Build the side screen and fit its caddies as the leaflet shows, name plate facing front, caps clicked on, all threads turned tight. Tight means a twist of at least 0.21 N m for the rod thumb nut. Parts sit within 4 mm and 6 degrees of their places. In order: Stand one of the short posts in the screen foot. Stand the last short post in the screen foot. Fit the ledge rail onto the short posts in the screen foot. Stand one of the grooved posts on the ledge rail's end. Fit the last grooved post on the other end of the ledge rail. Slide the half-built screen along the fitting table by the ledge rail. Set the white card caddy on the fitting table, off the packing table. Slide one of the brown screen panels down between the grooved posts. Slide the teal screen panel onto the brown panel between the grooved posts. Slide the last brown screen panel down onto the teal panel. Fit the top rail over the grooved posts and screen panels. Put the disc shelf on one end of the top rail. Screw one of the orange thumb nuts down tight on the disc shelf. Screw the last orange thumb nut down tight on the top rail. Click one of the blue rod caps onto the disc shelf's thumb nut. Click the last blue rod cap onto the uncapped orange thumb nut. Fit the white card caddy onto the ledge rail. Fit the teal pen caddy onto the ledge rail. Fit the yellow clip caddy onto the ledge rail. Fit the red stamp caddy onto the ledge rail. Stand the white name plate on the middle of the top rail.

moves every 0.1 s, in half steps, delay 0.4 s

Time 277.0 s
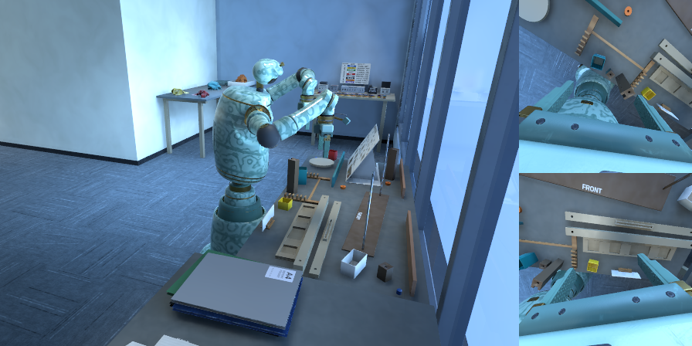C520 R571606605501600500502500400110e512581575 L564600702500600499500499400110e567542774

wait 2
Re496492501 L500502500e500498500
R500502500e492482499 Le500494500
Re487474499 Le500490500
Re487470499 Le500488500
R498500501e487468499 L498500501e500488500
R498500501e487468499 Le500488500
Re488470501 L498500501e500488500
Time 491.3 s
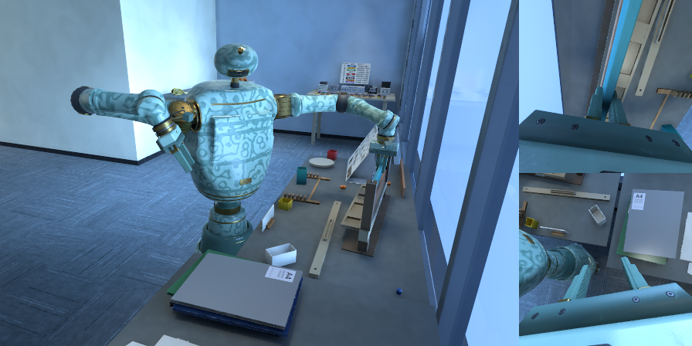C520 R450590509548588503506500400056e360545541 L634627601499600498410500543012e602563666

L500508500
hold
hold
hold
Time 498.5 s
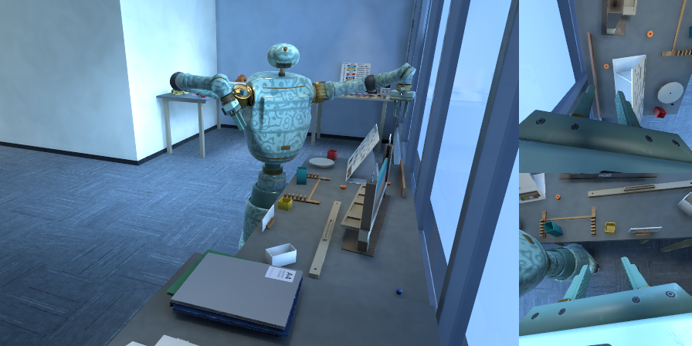C520 R485590646547588493486500401056e404545695 L684584699500600498420501560038e664549766

L519538519500494500500
L527554523500492500500
L535570531500488500500
L540582538502486499500
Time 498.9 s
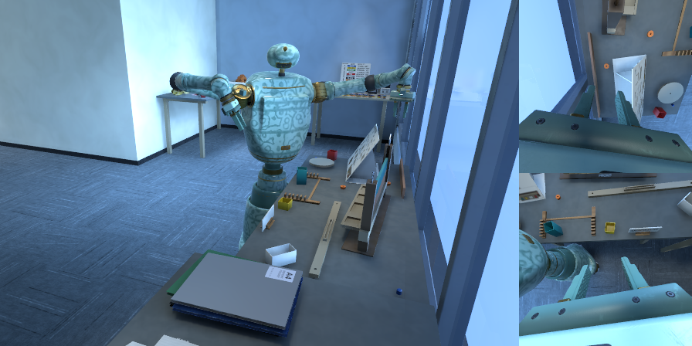C520 R485590646548588493486500401056e404545696 L685586700500600498419501559038e665550767

L542588541502486499500
L544590540500486500500
L545590541500486500500
L545590541500486500500
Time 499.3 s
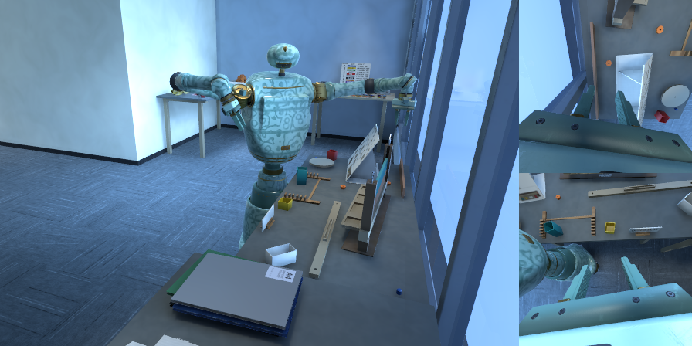C520 R485590646548588493486500401056e404545695 L691598705500600499416501553038e665555771

L544588540502486499500
L543586538500488497500
L536576533499488498500
L530562528499490498500
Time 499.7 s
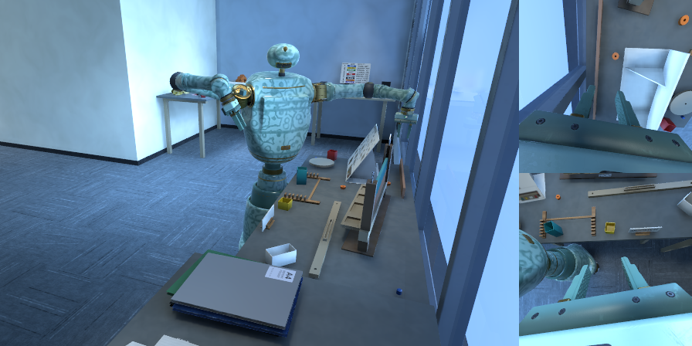C520 R485590646548588493486500401056e404545695 L702620714499600500410500543038e665562776

L521542519499492498500
L514526512
L506512505
hold
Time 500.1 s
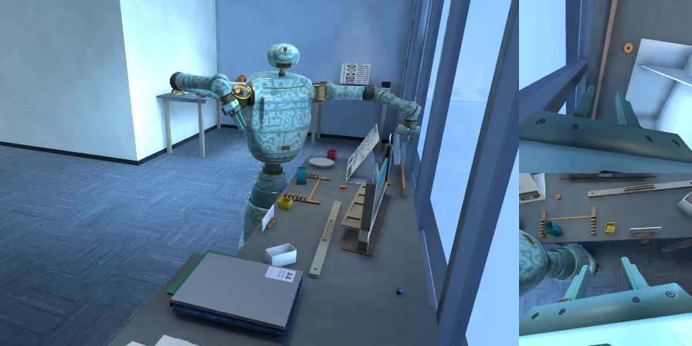C520 R485590646548588493486500401056e404545695 L710636721500600500406500535038e665566776

hold
hold
L500512500
L500530500
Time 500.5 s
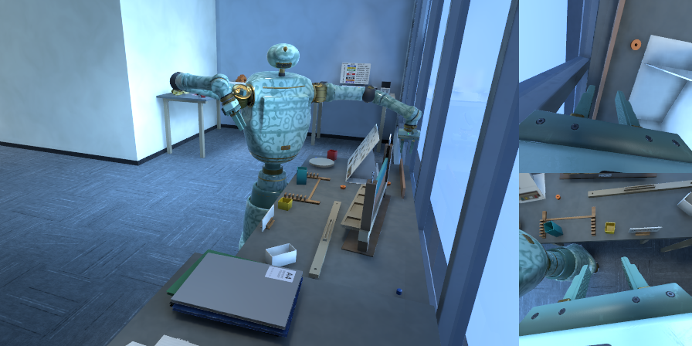C520 R485590646547588493486500401056e404545695 L712640723500600500406500533038e665567775

L499556498e503508478
L499576498
L500586497497500500500
L500588497
L500578497497500500500
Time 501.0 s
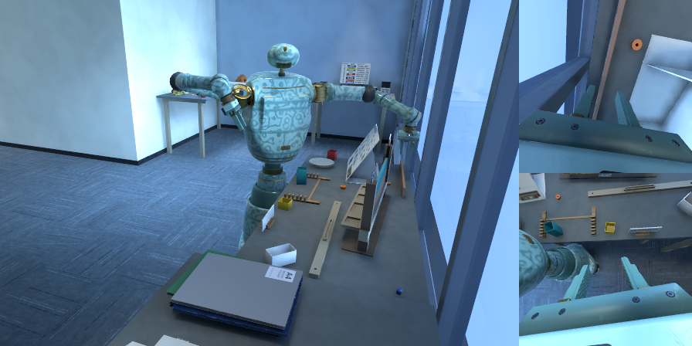C520 R485590646548588493486500401056e404545695 L712643722500600500406501534038e665568774

L499568498
L500556500
L501546502
L500534500
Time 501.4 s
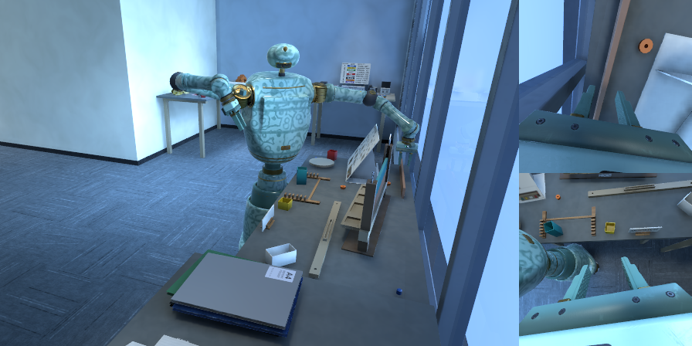C520 R485590646547588493486500401056e404545696 L712662721500600499406500533038e665575765

L498522501
L498510501
hold
hold
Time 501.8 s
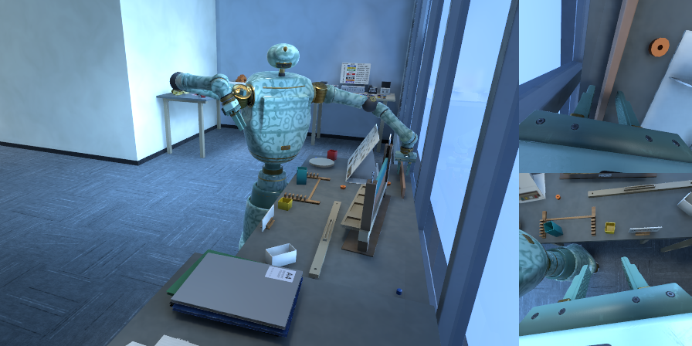C520 R485590646547588493486500401056e404545695 L712674721500600498406501533038e664581760

L500500500500500500462
hold
hold
hold
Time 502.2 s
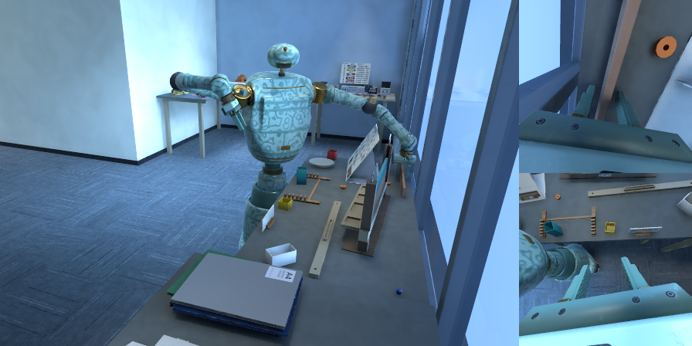C520 R485590646547588493486500401056e404545695 L712676721500600498406501533038e664582760

hold
hold
hold
hold
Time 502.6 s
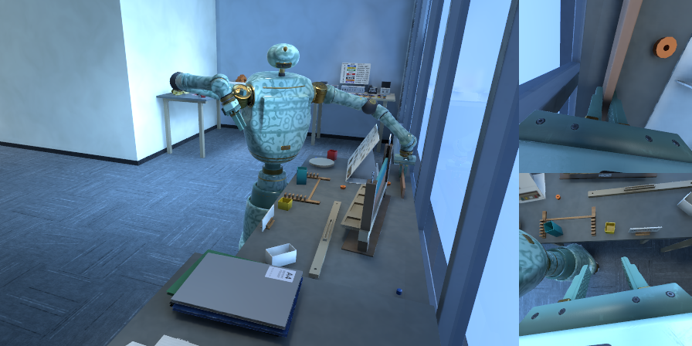C520 R485590646548588493486500401056e404545695 L712676721500600498406501533012e664582759

L501498502
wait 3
L500490500
L500480500
L500466500
L499450498
L494430492500498500500e507456527
L491414487500494500500
L485404479500492500500
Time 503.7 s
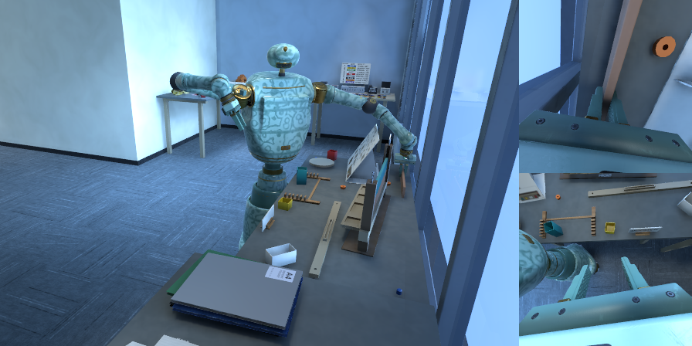C520 R485590646547588493486500401056e404545695 L712674721501600498406501533012e664581760

L482400471501492502500
L478398467501490502500
L476396463500490500500
L476394463500490500500
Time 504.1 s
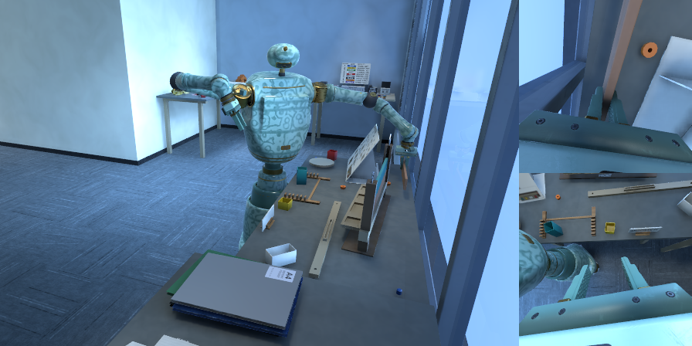C520 R485590646547588493486500401056e404545695 L711658719501600498405502531012e665571768

L474392462500490503500
L474394462500490503500e502466486
L474394462501490502500
L474392462501488502500
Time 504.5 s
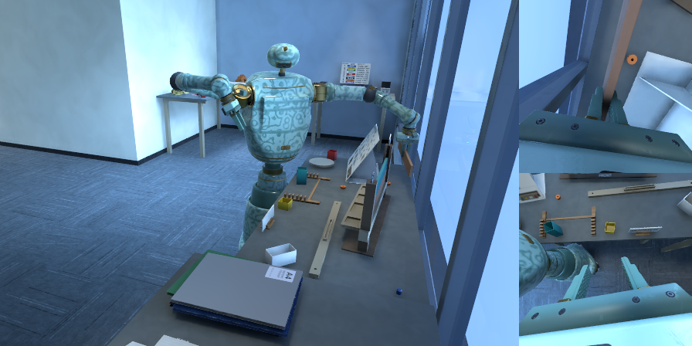C520 R485590646547588493486500401056e404545695 L707640714501600499403502525012e665566771

L474392462500490500500
L474394462500490500500
L476396463501490502500
L479406468501490502500
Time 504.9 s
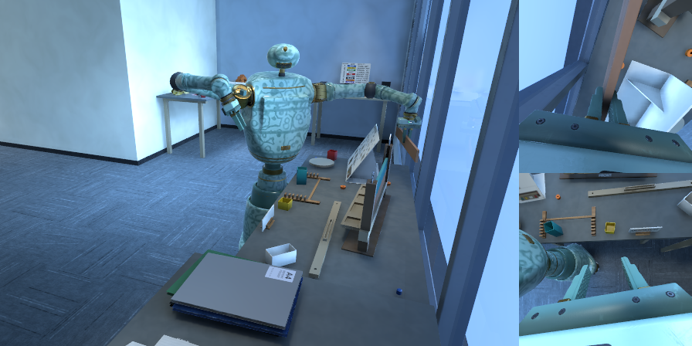C520 R485590646547588493486500401056e404545695 L701615705501600499401501516012e665558768

L482422471500492500500
L486444481
L492464489500498500500
L496482495
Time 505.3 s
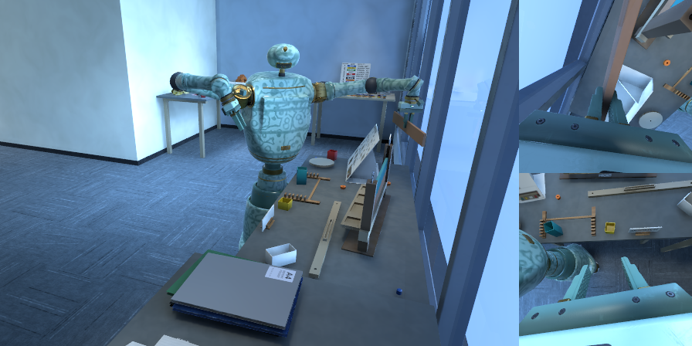C520 R485590646547588493486500401056e404545695 L696596699500600500400500509012e665552763

hold
hold
hold
B501499497
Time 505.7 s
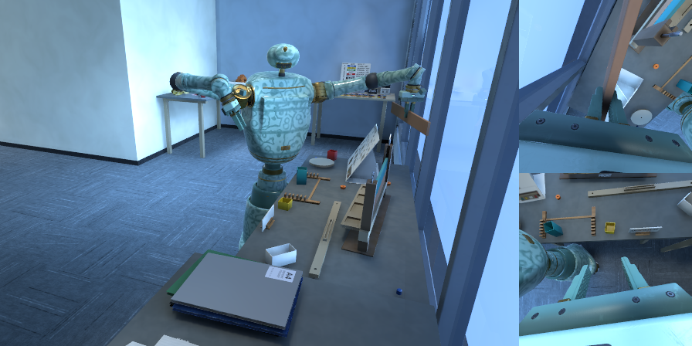C520 R485590646547588493486500401056e404545695 L693583694500600500400500505012e663546758

B505494489
B510487478
B516481466
L494496495502500499500 B520476456
L498498497 B523471449
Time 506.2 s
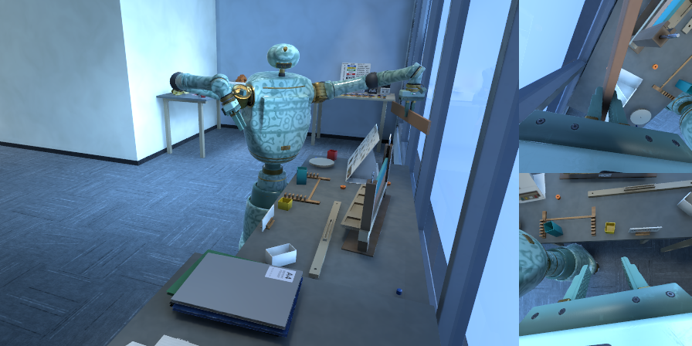C520 R485590646547588493485500401056e402545696 L693583693500600500400500506012e663545754

B525468445
B526466442
B526467442
B525469446
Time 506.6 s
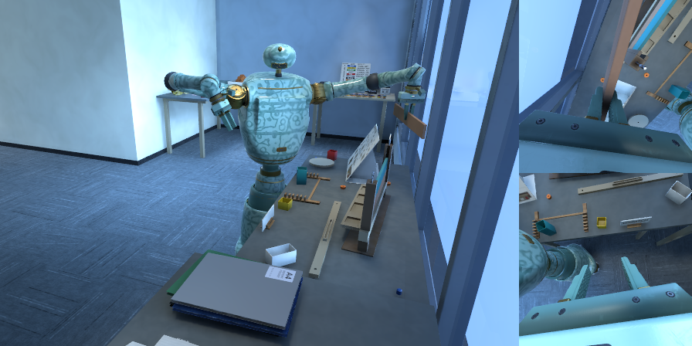C520 R468590640546588488475500403056e390545700 L680583665500600500401500516012e656545726

B522472452
B518477460
B513483471
B508490483
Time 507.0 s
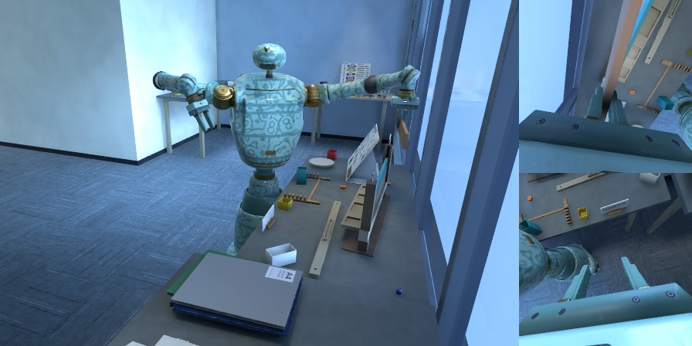C520 R444590636544588481461500408056e378545706 L657583629500600500405500531012e645545698

hold
hold
hold
hold
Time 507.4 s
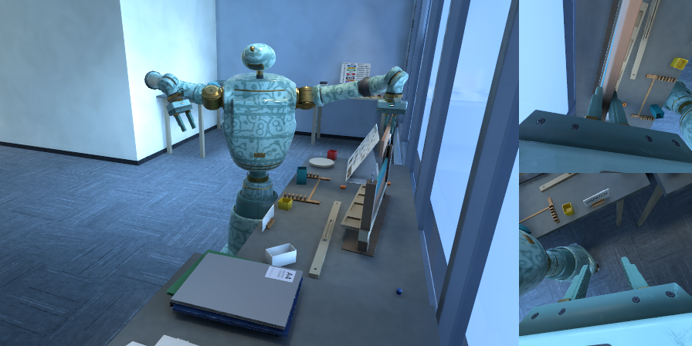C520 R424590636542588476450501413056e368545713 L635583603501600501409500542012e631545673

hold
hold
hold
L501508502
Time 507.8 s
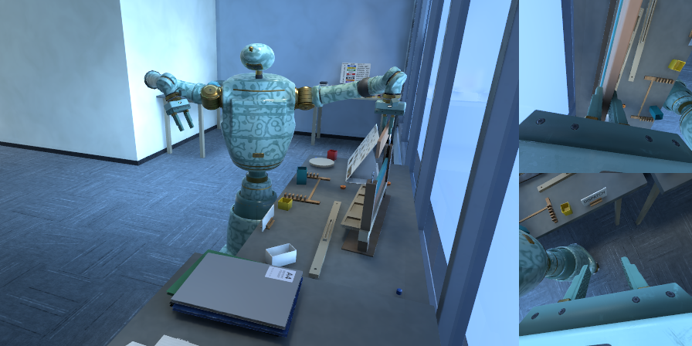C520 R423590636541588476449500414056e367545713 L634583601500600500410500543012e630545671

L500522503
L500542503
L501558504
L502566506
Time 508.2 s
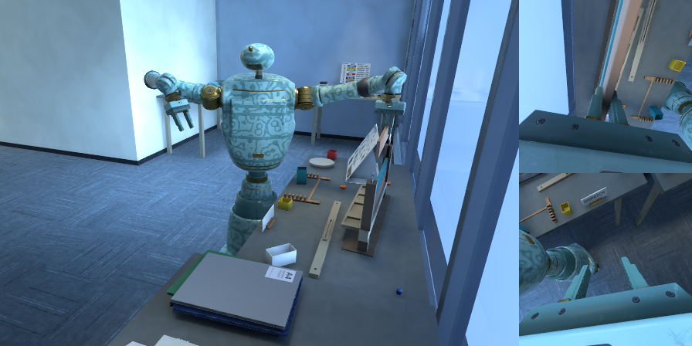C520 R423590636541588476449500414056e367545713 L634583601500600500410500543012e630546671

L501564504
L500548503
L500530503
L501512502
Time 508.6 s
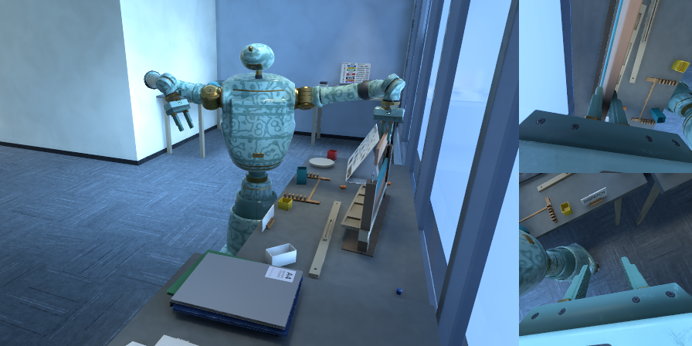C520 R423590636541588476449500414056e367545713 L634591602500600500410500543012e632549672

hold
hold
hold
hold
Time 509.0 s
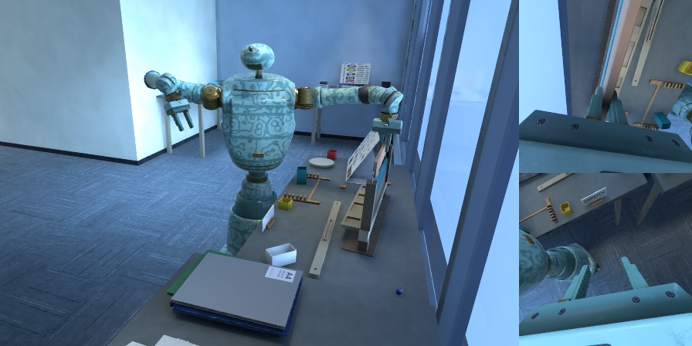C520 R423590636541588476449500414056e367545713 L634603602500600500410500543012e633554674

hold
L498498501
hold
L498498501
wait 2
L499498498497500502500
L498498497495500504500
L498500497495500504500
L496500498
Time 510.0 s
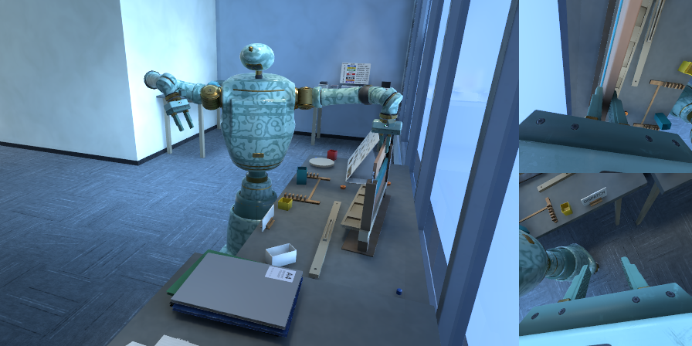C520 R423590636541588476449500414056e367545713 L634603602500600500410500543012e633554674

hold
hold
hold
L503500500
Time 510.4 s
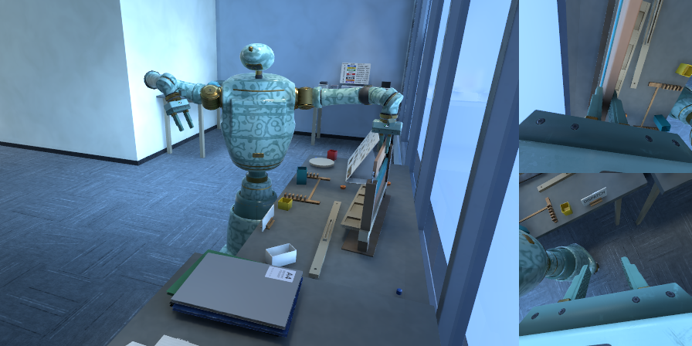C520 R423590636541588476449500414056e367545713 L633603601498600497410499543012e634555675

L503502500
L502506499
L500508500
L500506503
L500504507
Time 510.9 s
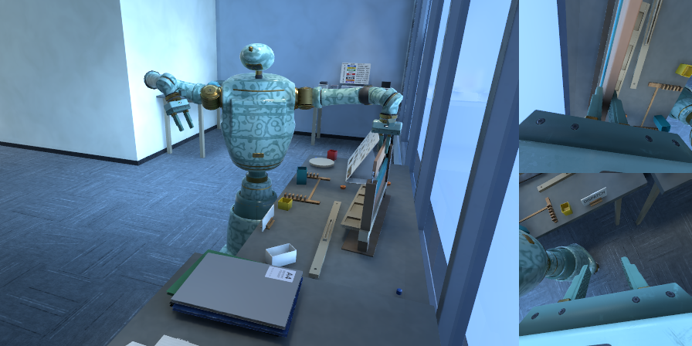C520 R423590636541588476449500414056e367545713 L633603601498600497410499543012e634555675

L500504507
L501508504
L500510503
L500508503498500501500
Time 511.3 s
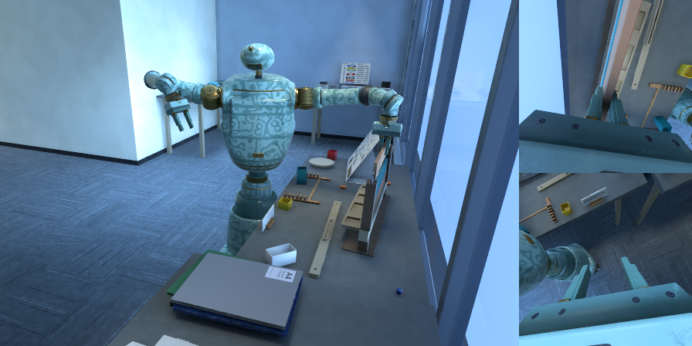C520 R423590636541588476449500414056e367545713 L634605601498600497410500543012e634555675

L501504502
hold
hold
hold
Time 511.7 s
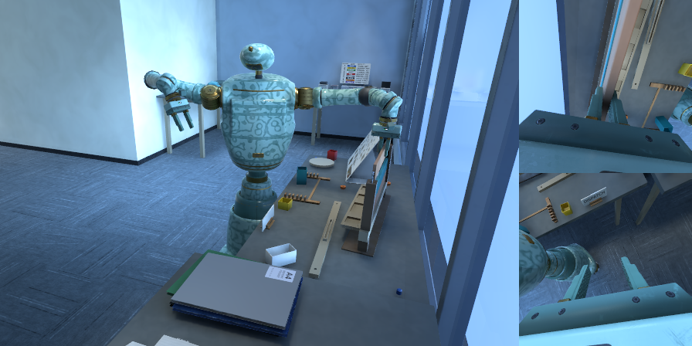C520 R423590636541588476449500414056e367545713 L634607602498600497410499543012e634556676

L498506501
L498514501502500499500
L500528500
L499538498502500499500
L499542498502500499500
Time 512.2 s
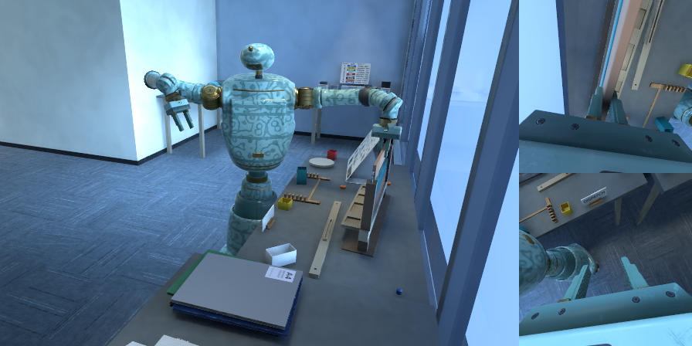C520 R423590636541588476449500414056e367545713 L634608602498600497410499543012e634556676

L497538500
L498528501
L498516501500500500500
L501510502
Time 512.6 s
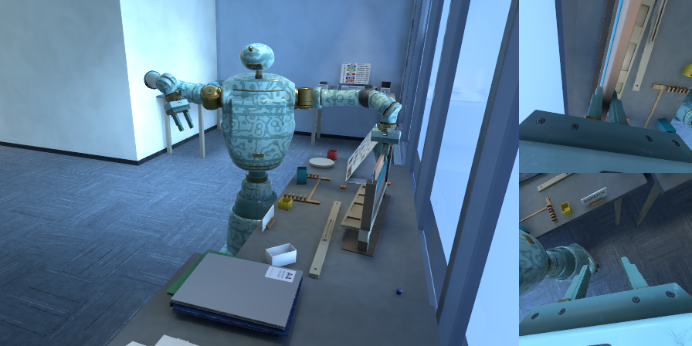C520 R423590636541588476449500414056e367545713 L633615602499600498410499543012e634559675

L500504500
hold
hold
L500502500500500500516
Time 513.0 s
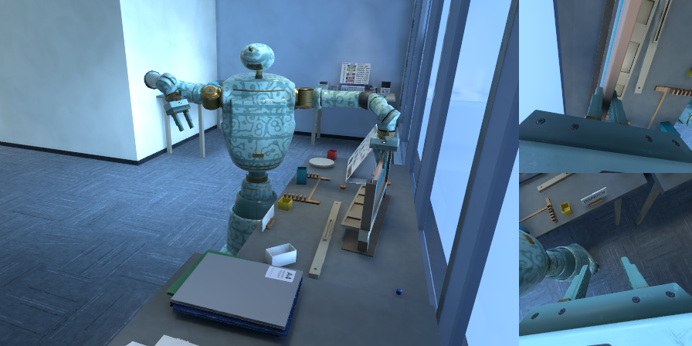C520 R423590636541588476449500414056e367545713 L633620601499600499410499543012e634560674

hold
hold
hold
hold
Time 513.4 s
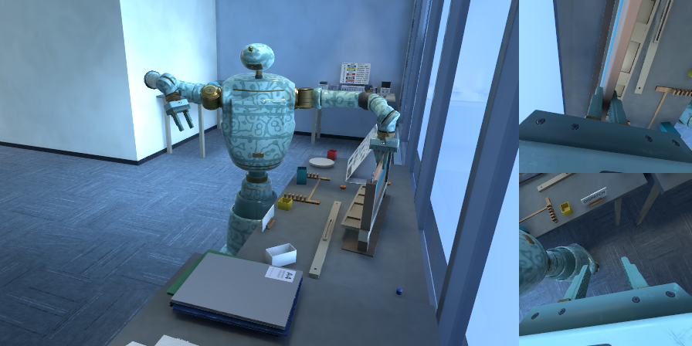C520 R423590636541588476449500414056e367545713 L633621601499600499410500543012e634560674

hold
L500488500
L500476500
L500458500
L498442501500500500522e499476498
L489432495498498501500e496470495
L477432489498498501531
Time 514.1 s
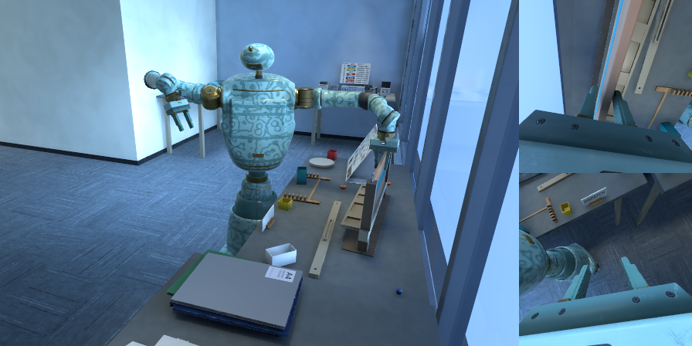C520 R423590636541588476449500414056e367545713 L633619601499600499410499543028e634560674

L455446479495498504500
L433464470491496504500
L413482459488496504500
L401494453486494505500
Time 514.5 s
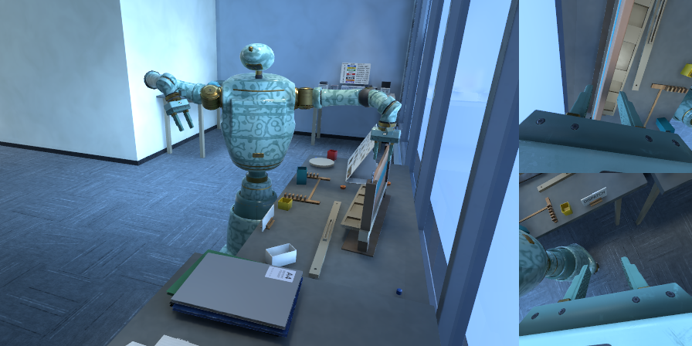C520 R423590636541588476449500414056e367545713 L633609601499600498410499543050e634556674

L395500451485494506500
L397506451485494506500
L405520455488496507500
L417538461488496507500e478506467
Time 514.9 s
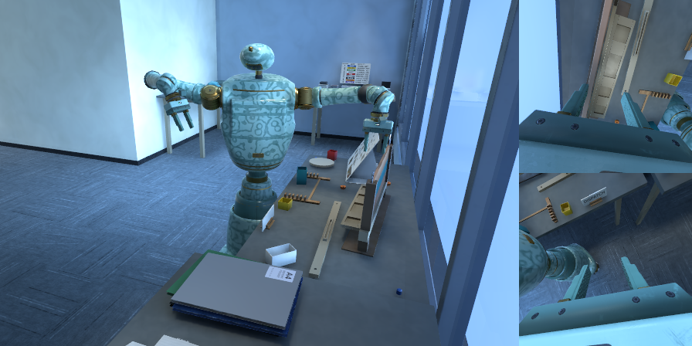C520 R423590636541588476449500414056e367545713 L620601595496600492409500541060e631553670

L434562471489498505500
L450584479492498503500
L461600484492498503500
L467608485
